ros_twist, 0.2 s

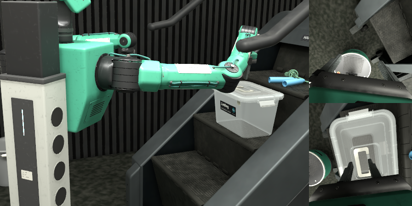R 719 -524 466, 13 12 -98, 69 -72 0, 44. L 500 -37 424, 0 0 -100, 0 -100 0, 110. Camera -1199 -897 841, 89 38 -26, 39 -92 1

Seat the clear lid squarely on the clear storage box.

right_twist: {linear: {x: -0.055, y: 0.204, z: 0.057}, angular: {x: 0.00, y: 0.00, z: 0.00}}
right_gripper: {position: 0.054}
left_twist: {linear: {x: 0.000, y: 0.000, z: 0.000}, angular: {x: 0.00, y: 0.00, z: 0.00}}
left_gripper: {position: 0.110}
